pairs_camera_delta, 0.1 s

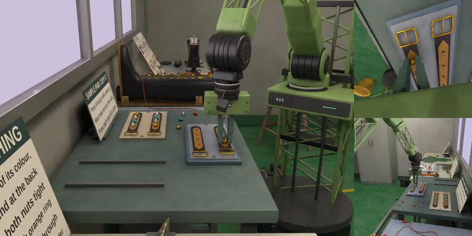R 127 68 965, 0 95 30, -100 0 0, 13. Base. Camera 1181, 0 -95 -30

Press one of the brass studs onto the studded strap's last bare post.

position x=+0 y=+0 z=+0 rotation rx=+0.1 ry=+0.0 rz=+0.0 grip=-13 | base forward=+0 left=+0 turn_left=+0.0
